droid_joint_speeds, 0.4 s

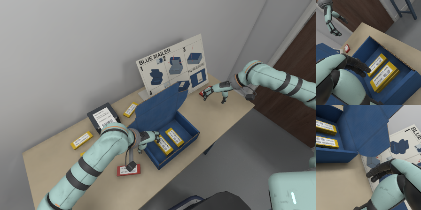R joints 64 83 -41 109 120 -74 16, 502 -255 153, 0 0 -100, 68 73 0, 68, tips 13 -1 105, 18 79 106, 3 79 105. L joints 71 62 -44 116 121 -81 10, 440 101 130, 1 0 -100, -18 98 0, 68, tips 13 1 105, 18 -79 106, 3 -79 105. Torso joints 219. Base. Camera 225 163 695, 54 -26 -80, -44 -90 -1

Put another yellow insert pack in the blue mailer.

[0.00, -0.01, 0.00, -0.01, 0.00, 0.00, 0.00, 0.16, 0.000, 0.000, 0.000, 0.000, 0.000, 0.000, 0.000, 0.000, 0.000, -0.57, 0.58, 0.44, -0.14, 0.63, -0.17, -0.89, 0.15, 0.000, 0.000, 0.000, 0.000, 0.000, 0.000, 0.000, 0.000, 0.000, 0.002, 0.000, 0.000, 0.000]
